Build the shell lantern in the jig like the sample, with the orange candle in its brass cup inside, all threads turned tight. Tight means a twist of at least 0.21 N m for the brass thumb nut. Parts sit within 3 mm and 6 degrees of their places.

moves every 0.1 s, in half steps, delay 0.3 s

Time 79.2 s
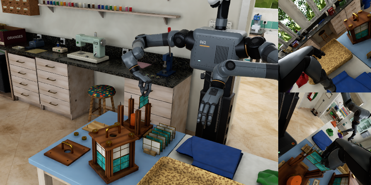C522 R512643606498599484589495455000t516540623i524553625m506553624r486543556e508587707 L581635526500600501553499585096t517513622i529394623m506393625r482393621e685582541

R500508500
R500510500
R500512500
R500510500t508537479
hold
hold
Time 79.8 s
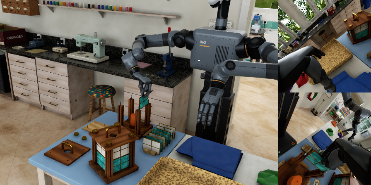C522 R512644606498599484589495455000t516540623i524553625m506553624r486543556e508587707 L581635526500600501553499585096t517513622i529394623m506393625r482393621e685582541

R501516502e499500498
R501536502e501510497
R500558500e503522497
R502576499
R500586500
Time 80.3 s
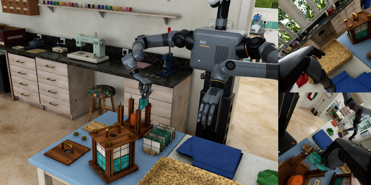C522 R512647606498599484589495455000t517540623i524554625m506553624r486543556e508588706 L581635526500600501553499585096t517513622i529394623m506393625r482393621e685582541

R500586500
R502580499
R503570501
R501550502
R500532500
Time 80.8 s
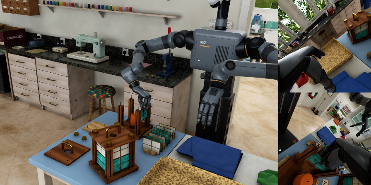C522 R512668606498599484589494455000t517540623i524554625m506553624r486543556e510598704 L581635526500600501553499585096t517513622i529394623m506393625r482393621e685582541

R500520500
R500512500
R500506500
hold
hold
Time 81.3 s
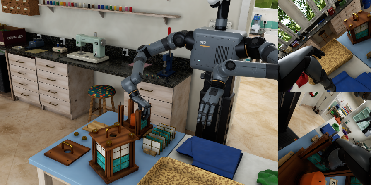C522 R513681606498599484589494455000t517540623i524554625m506553624r486543556e512605701 L581635526500600501553499585096t517513622i529394623m506393625r482393621e685582541

R501498502t506529486i499483493m500487493
R501496502t502510497i499494498m500495498
Rt500499500i500501500m500501500
Rt500499500m500501500
Rt500499499i500502499m500502499
Rt500499499i500502499m500502499
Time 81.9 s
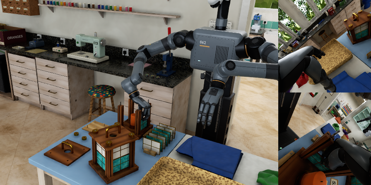C522 R513681606498599484589494455000t517539623i524554625m506553624r486543556e512605701 L581635526500600501553499585096t517513622i529394623m506393625r482393621e685582541

Rt500495500i501507500m500506500r500499502
R500496500t500493500i501507500m500507500r500499505
R500482500t500495501i500505500m500505501r500499505
R500464500r500499505
R500438500r500499505
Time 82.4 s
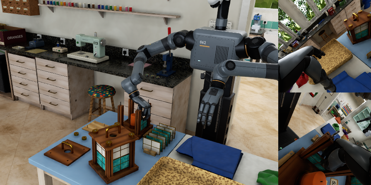C522 R513681606498599484589494455005t517536623i524558625m506557624r486543556e512605701 L581635526500600501553499585096t517513622i529394623m506393625r482393621e685582541

R502414499r500499505
R507408497500496500500t500501500r500499504e484450507
R517416494500486500500
R544442485501464502500
R571470477501444502500
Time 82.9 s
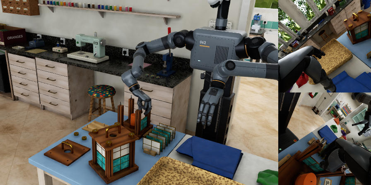C522 R513668606498599484589495455015t517531624i525563625m506562625r487541565e510598704 L581635526500600501553499585096t517513622i529394623m506393625r482393621e685582541

R583480471501434502500
R583482471501434502500
R582484472499434503500
R579490475499434503500
R565512479498434501500
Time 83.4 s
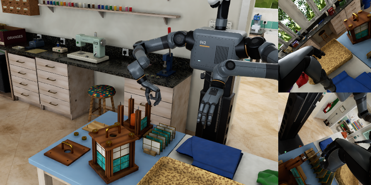C522 R527654601502599484600496492014t517532624i525563625m506562625r487540567e505597694 L581635526500600501553499585096t517513622i529394623m506393625r482393621e685582541

R545540484498434501500
R523572492498434501500
R507592497496434502500
R500592500496442502500
R500578500497452503500
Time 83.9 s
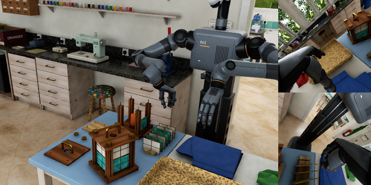C522 R546656594510599486584499554014t517532624i525563625m506562625r487540567e505607670 L581635526500600501553499585096t517513622i529394623m506393625r482393621e685582541

R501554502499468503500
R500528500498482501500
R500512500
hold
hold
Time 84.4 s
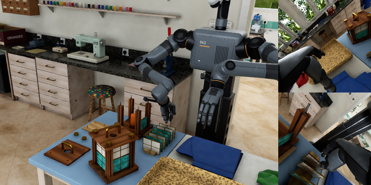C522 R547677594515598491549501587014t517532624i525563625m506562625r487540567e510614658 L581635526500600501553499585096t517513622i529394623m506393625r482393621e685582541

hold
hold
R498508501502500499500
R499518503
R499524503
R498526501t500504500i500497500m500497500
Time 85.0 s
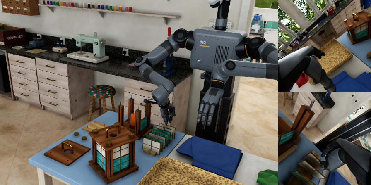C522 R547679594515598491546502589014t517532624i525563625m506562625r487540567e510615658 L581635526500600501553499585096t517513622i529394623m506393625r482393621e685582541

R500520500t500506500i500495500m500495500
R502512499m500495500
R500506500t500506500i500495500m500494500
Rt500505500i500495500m500494500
Rt500505500i500495500m500494500
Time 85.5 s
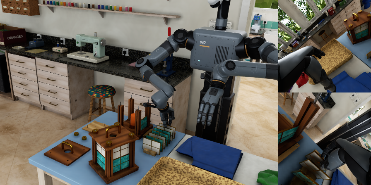C522 R547685594515598492546500589009t517534624i525560625m506560625r487540567e511616657 L581635526500600501553499585096t517513622i529394623m506393625r482393621e685582541

R500500500t500503499i500499500m500499499
Rt502518493i499493497m500493496r500500499
Rt505532484i499486493m500486491r500500497
Rt507540477i498480490m500481488
Rt506538478r500500497
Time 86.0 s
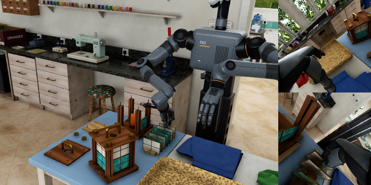C522 R547685594515598491546501589000t516538625i524555625m506554626r487540567e512617657 L581635526500600501553499585096t517513622i529394623m506393625r482393621e685582541

R500496500i498479490m500480488r500500497
R500484500r500500497
R500466500500502500500r500500497
R500446500500512500500e481474506
R500428500502522499500t507537478r500501497e467454510
